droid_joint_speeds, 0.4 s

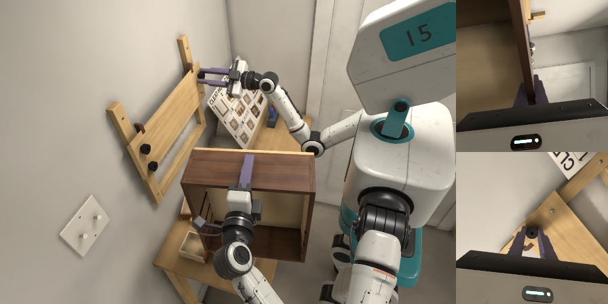R joints 46 -11 0 101 -3 -57 138, 722 -166 474, 100 9 0, -7 81 -59, 31. L joints -3 72 28 120 153 -57 38, 376 203 494, 26 -97 0, 0 0 100, 12. Torso joints 393. Base. Camera 156 656 1040, 37 -60 -70, -90 -42 -11

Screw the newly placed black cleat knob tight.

[0.00, -0.10, 0.08, 0.00, -0.01, 0.01, 0.42, 0.65, 0.00, 0.00, 0.00, 0.00, 0.00, 0.00, 0.00, 1.00, -0.001, 0.000, 0.000, 0.000]
